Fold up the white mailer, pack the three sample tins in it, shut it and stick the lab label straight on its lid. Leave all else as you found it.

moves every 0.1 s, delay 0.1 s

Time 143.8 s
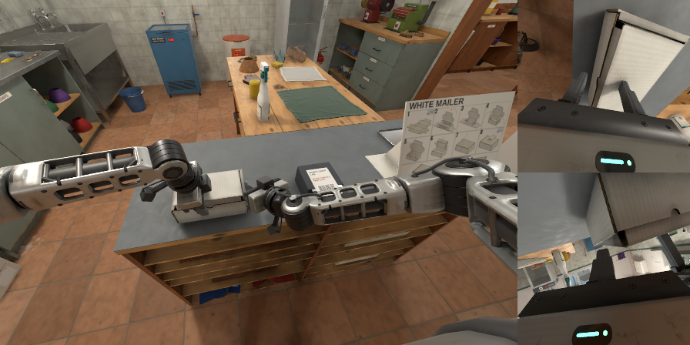C546 R489608347446540574418492444000e585559302 L458613331506597522479480596059e396546279 E490546

R527490490527496479500 L500509499490501498500
R530494490525496479510 L500507500493501499500
R533497490520496480507 L500505500496501499500
R536500491516497482510e523489488
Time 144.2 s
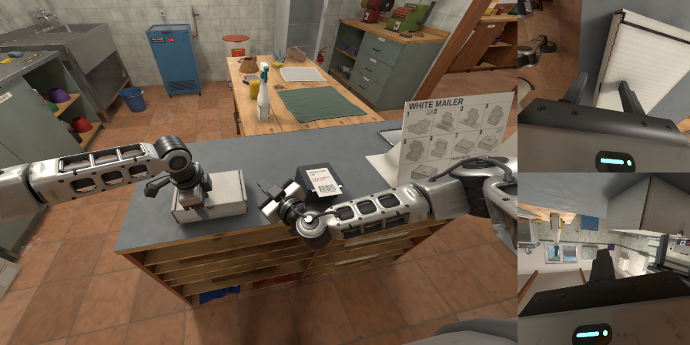C546 R500603342450526583426538444000e591556299 L458616330509599508480494598058e399548281 E490546

R539501492514497483500 L500505500
R543502493512498482507
R546503492511498482500
R546503492511498483505
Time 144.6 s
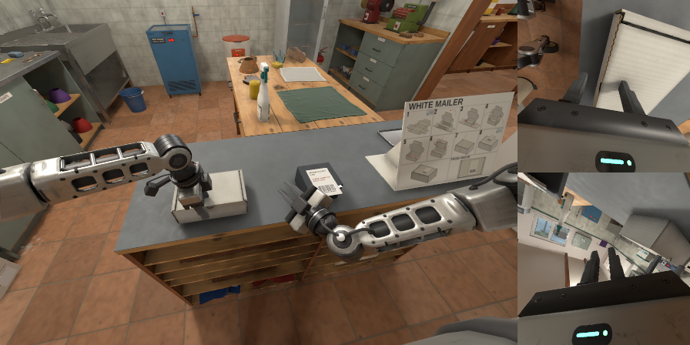C546 R520604338453520586446571454017e606549289 L458616330510599507481495598058e399548281 E490546

R546504492511498482500
R546505493511497481503e525488467
R546507492513497479500
R545510491514496478500
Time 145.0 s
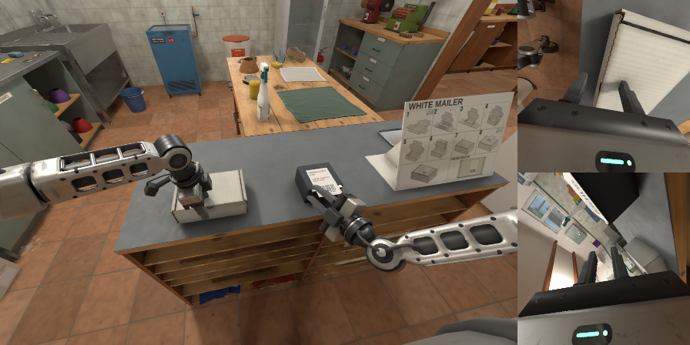C546 R538605335455518587468588465025e615545279 L458616330510599507481495598058e399548281 E490546

R540513491513496478500
R534515492512496480500
R520511495508497487500
R507504499
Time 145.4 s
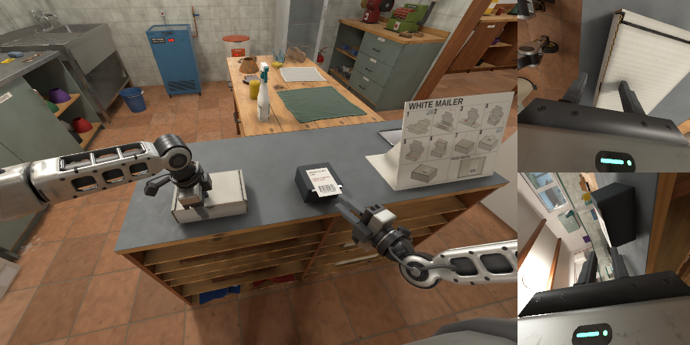C546 R557610330455515588503599484025e620542270 L458616330509599507481495598058e399548281 E490546

R500501501
hold
hold
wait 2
R499501502
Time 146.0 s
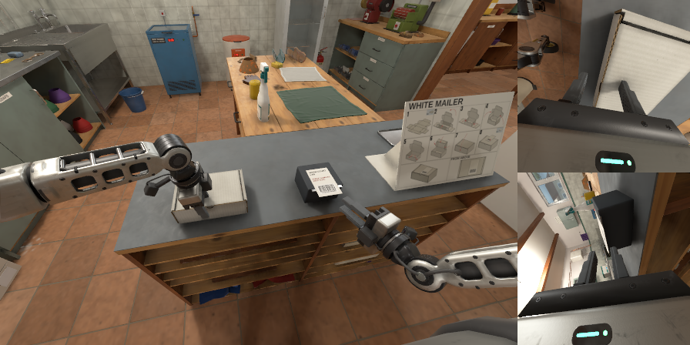C546 R558611330455515588505599485025e620542270 L458616330509599507481495598058e399548281 E490546

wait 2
R500500501
hold
R498502505502501500500 L500499500502500501500
R494505512505501501500 L500489499506499501500
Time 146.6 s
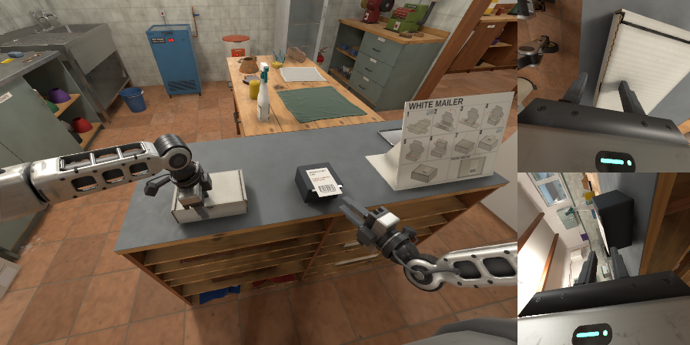C546 R558611330455515588504599485025e620542270 L458616330509599507481495598058e399548281 E490546

R491506517506500502500 L500479501509499501500
R491506518506500501500 L498473503509499501500
R492505517504500501497 L494472510508499499484
R493503514 L490472520507499497500
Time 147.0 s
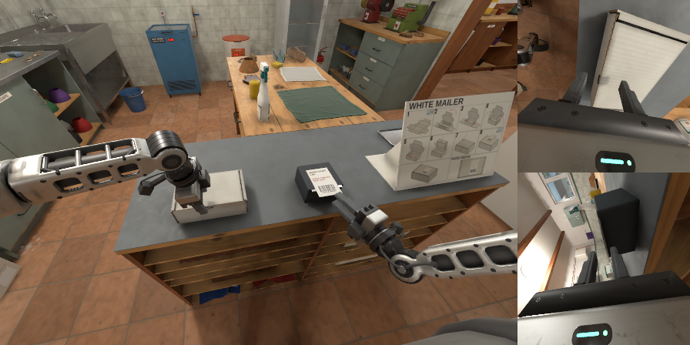C546 R554613337455507589503600494025e615548276 L458608330507598518480484597058e396544279 E490546

R495501510 L485473528506499495479
R497500508 L482473533506500493500e491489494
R498500505500500500488 L482477532505500492487e493489496
R499500502 L484482529504499493500e496495497
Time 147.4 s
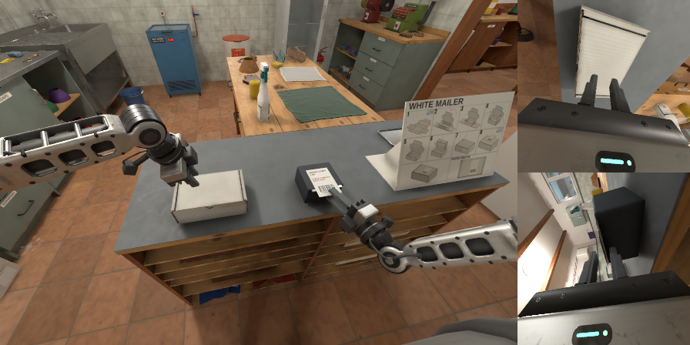C546 R552614342455506589502600495022e613550279 L452596342514595528477476594024e392540277 E490546

R500500500500500500490 L489488520503499496500
R500500500 L495495509501500498500
R500501500
hold
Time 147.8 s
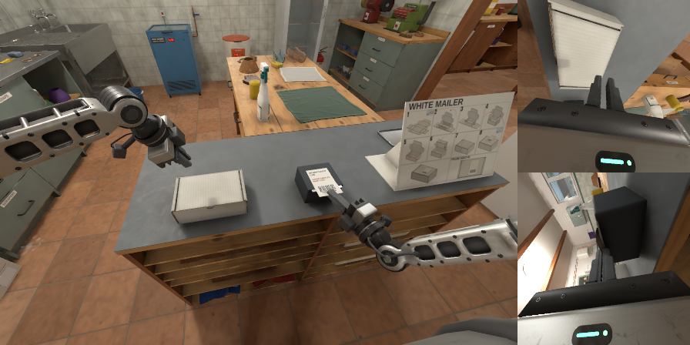C546 R552614342455505589502600495000e613550280 L447591351521592532475474593010e391539276 E490546

R500498500500500499500
R500494499
R500488499
R500485499498500499500
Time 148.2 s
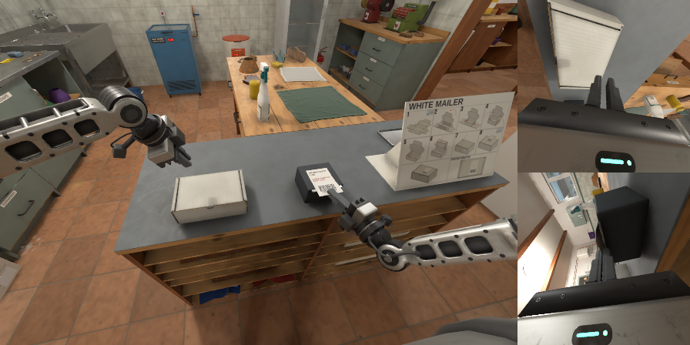C546 R552613342455505589502600495000e613549279 L447591350521592532475474593010e391539276 E490546

R501480499495500498500
R501475499493500498500
R501474498493500499500
R500476497494500499500
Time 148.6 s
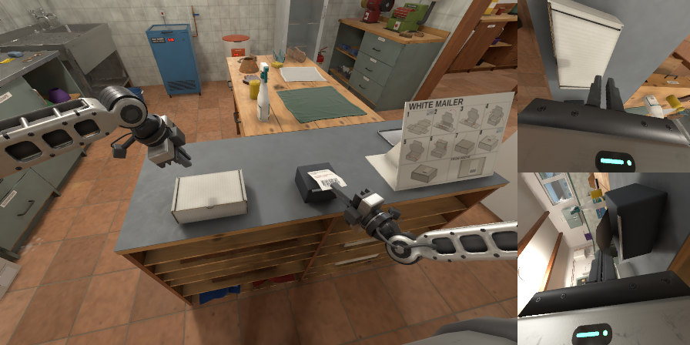C546 R552604342455512589504599488000e618542273 L447591350521592532475474593010e391539276 E490546

R494483497496500499500
R485492499
R473498501
R461501501
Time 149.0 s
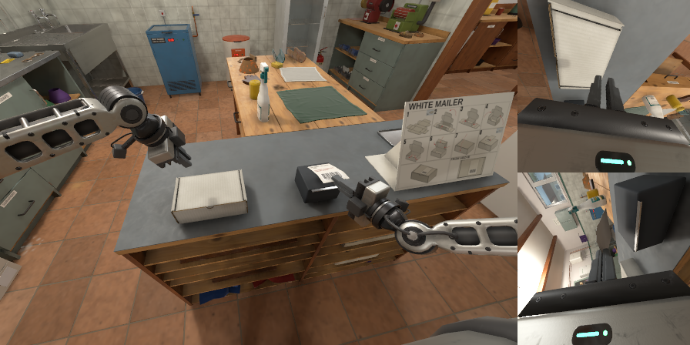C546 R549597341455518588505598482000e621538269 L447591350521592532475474593010e391539276 E490546

R449501501
R441500501e469524542
R435501500e459526546
R430501500e450529544
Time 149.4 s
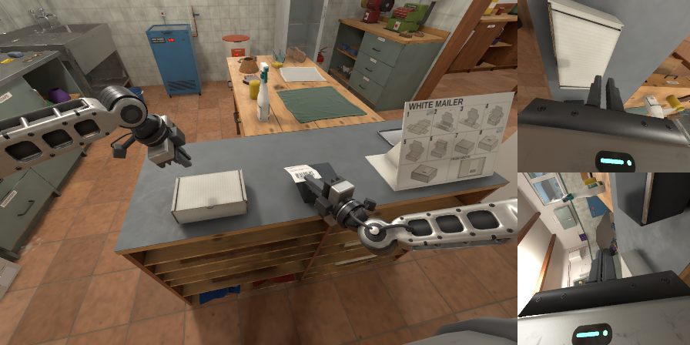C546 R524597341455518588505598482000e606549289 L447591350521592532475474593010e391539276 E490546

R429501500e443528539
R429501499499500500500e438526532
R431501497e438524524
R434501496e439520517
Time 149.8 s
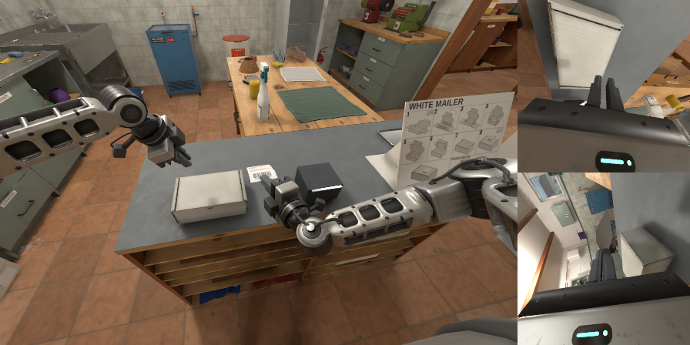C546 R493597341455519588505598482000e580561303 L447591350521592532475474593010e391539276 E490546

R440504496e442518509
R445512495e446518502
R460513495e460514498
R481506497
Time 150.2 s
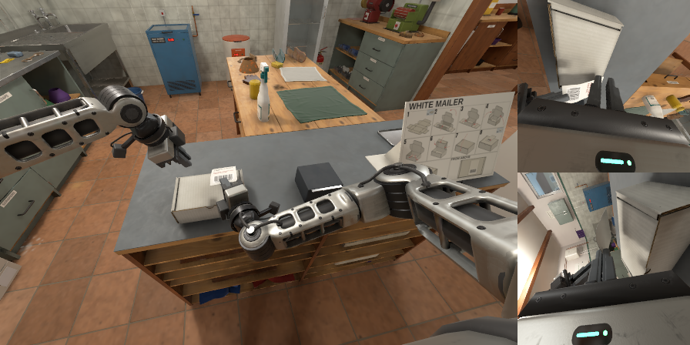C546 R470600340456519588505598482000e561567305 L447591350521592532475474593010e391539276 E490546

hold
hold
hold
hold
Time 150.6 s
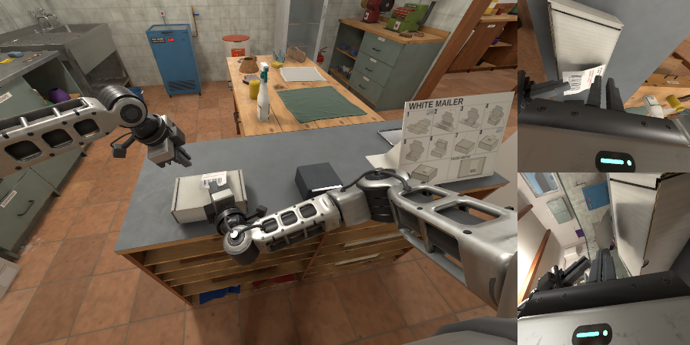C546 R465601339455519587505598482000e556569305 L447590350521592532475474593010e391539276 E490546

hold
R501500500
hold
hold
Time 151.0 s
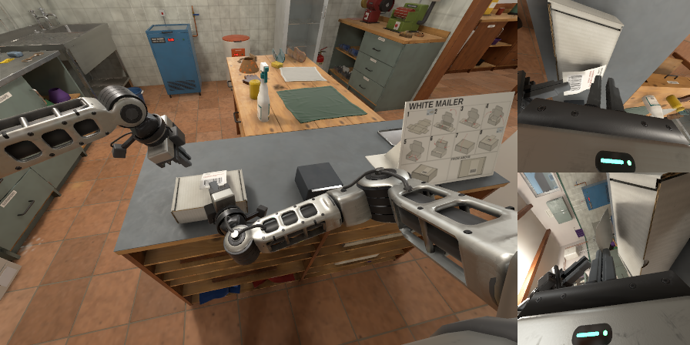C546 R465601339455519587505598482000e557568305 L447591350521592532475474593010e391539276 E490546

hold
R500506498 L512505508502500503497
R501513497 L524512516504499505490
R502515497499501500500 L529519519504499505500
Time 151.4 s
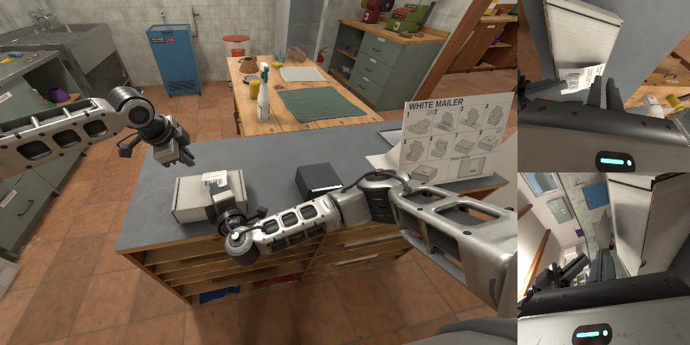C546 R465603338455519587505598482000e557569305 L451592353518592534475471593000e393539278 E490546

R501513497498501500500 L527525517503499504500
R500511497497500500500 L522533513502499503500
R501510498497500499500 L516538508
R501510498497500499500 L510533505e514513504
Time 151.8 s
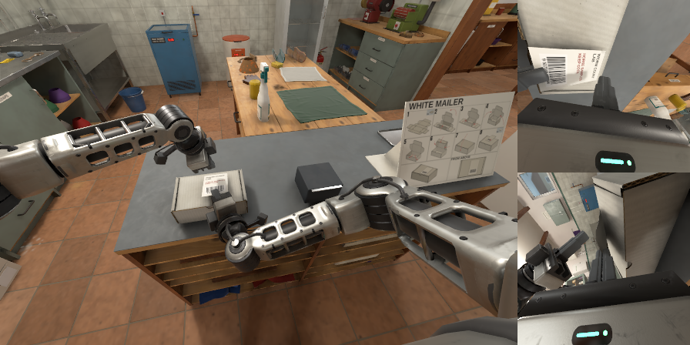C546 R465609337456522587505597478000e556572303 L461605359513592537476467591000e405544286 E490546

R500508497497500499500 L504525502
R500505498 L501516500
R500501499499500500510 L500510500
R500499500499500500508
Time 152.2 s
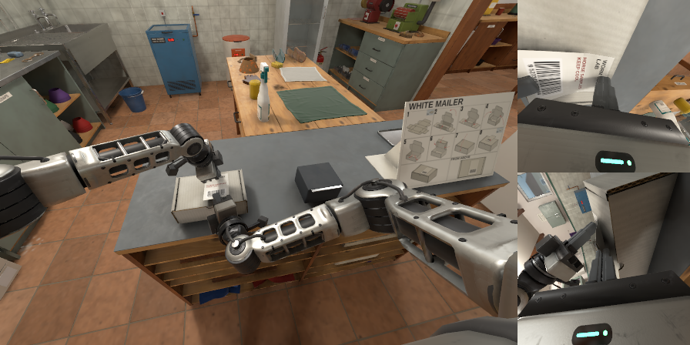C546 R466612337456525586506597475011e556573302 L463614360513592538476466591000e409549287 E490546

R500498499
R500497500500499500505
R500498499
R503498495
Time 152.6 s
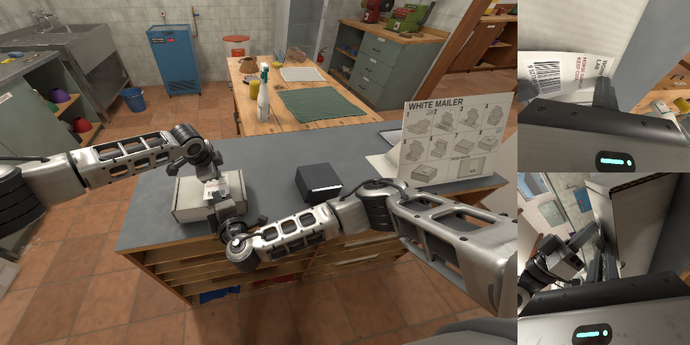C546 R466611336456525586506597475006e556572303 L463614361513592538476466591000e409549287 E490546

R505499489e502500500 L500505500
R507499486
R511497487500501500509 L500504500
R524495487498501500500 L500499497
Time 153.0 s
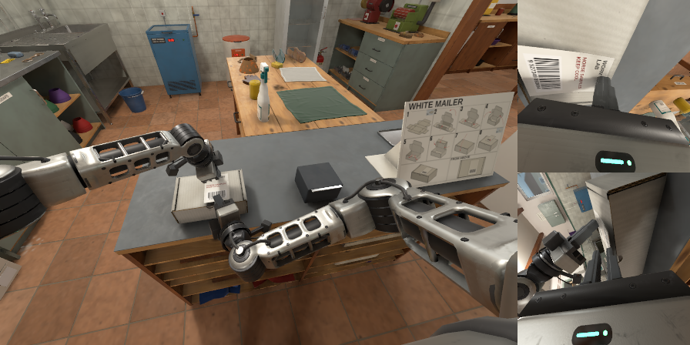C546 R468610331456525586506597475016e558572303 L463614361513592538476466591000e409549287 E490546

R537492490495500499506 L501494493
R544489494493500499500e544481502 L503494484
R547486500491500499507e548473501 L504496478
R547484507488500498500e551465498 L503500481
